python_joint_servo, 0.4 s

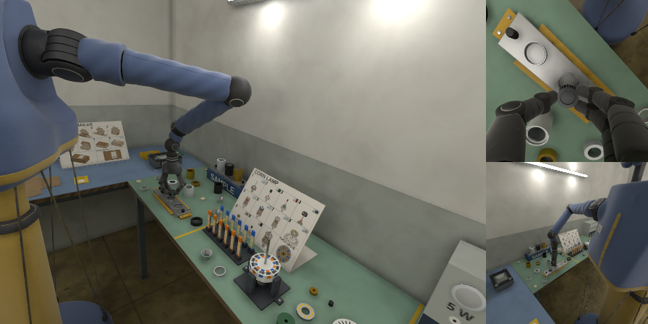R joints 59 82 -100 124 -56 -26 50, 392 -504 66, 0 0 -100, 27 96 0, 29, tips 0 -27 176, 15 25 178, -15 24 178. Torso joints 888. Base. Camera -833 -720 730, 93 -12 -36, -9 -99 10
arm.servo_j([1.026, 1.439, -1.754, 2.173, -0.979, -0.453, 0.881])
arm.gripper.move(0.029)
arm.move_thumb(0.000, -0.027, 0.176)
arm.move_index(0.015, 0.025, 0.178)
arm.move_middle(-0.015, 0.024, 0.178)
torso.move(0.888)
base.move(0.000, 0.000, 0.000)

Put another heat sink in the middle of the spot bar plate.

arm.servo_j([0.999, 1.442, -1.765, 2.185, -0.946, -0.479, 0.874])
arm.gripper.move(0.014)
arm.move_thumb(0.000, -0.017, 0.172)
arm.move_index(0.015, 0.016, 0.175)
arm.move_middle(-0.015, 0.017, 0.175)
